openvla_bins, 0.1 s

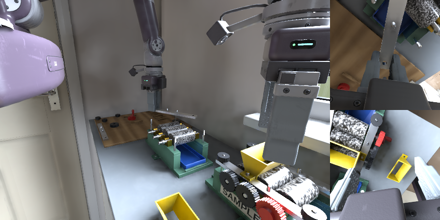R 146 31 222, 0 96 29, -44 26 -86, 94. L -43 -11 641, -2 96 28, -50 24 -83, 19. Base. Camera 304, 0 -96 -28

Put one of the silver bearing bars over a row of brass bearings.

128 128 128 128 128 128 255 137 128 126 129 143 131 0 128 128 128
